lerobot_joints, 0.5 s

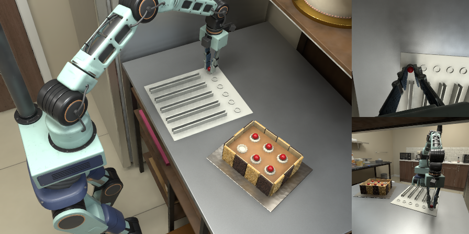R joints -26 58 -14 62 14 61 -8, 637 205 40, -1 0 -100, 33 -95 0, 20. Torso joints 386. Base. Camera 6 -821 1140, 27 58 -77, 91 -42 1
{"j1.pos": -25.8, "j2.pos": 58.3, "j3.pos": -14.2, "j4.pos": 62.3, "j5.pos": 14.0, "j6.pos": 61.4, "j7.pos": -7.8, "grip.pos": 15, "t1.pos": 385.9, "forward.pos": 0.0, "left.pos": 0.0, "turn_left.pos": 0.0}

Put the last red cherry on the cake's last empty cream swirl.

{"j1.pos": -22.1, "j2.pos": 49.2, "j3.pos": -16.0, "j4.pos": 73.8, "j5.pos": 14.2, "j6.pos": 59.3, "j7.pos": -8.0, "grip.pos": 14, "t1.pos": 385.9, "forward.pos": 0.0, "left.pos": -0.1, "turn_left.pos": 0.0}
